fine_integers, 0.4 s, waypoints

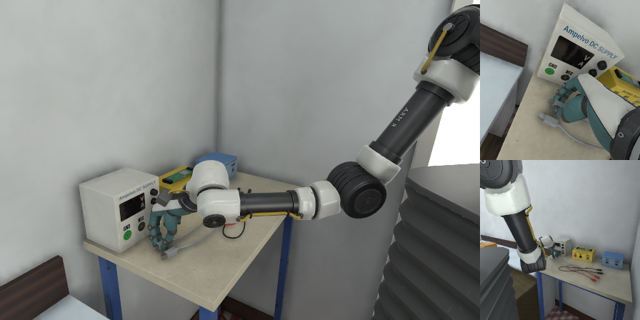R 568 -366 17, 18 5 -98, 60 -80 6, 8, tips 15 36 124, 23 58 125, 7 59 125, -10 40 63, -21 39 57. Camera 545 250 442, -24 -91 -33, -97 24 4
56798,-36603,1651,29598,9907,2888,774,1545,3591,12366,2346,5841,12515,659,5888,12480,-977,4004,6310,-2100,3922,5671

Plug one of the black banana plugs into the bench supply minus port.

56724,-36539,2071,29595,9905,2892,0,1811,5670,11546,2157,4807,12145,528,4890,12070,-972,4010,5840,-2089,3944,5425
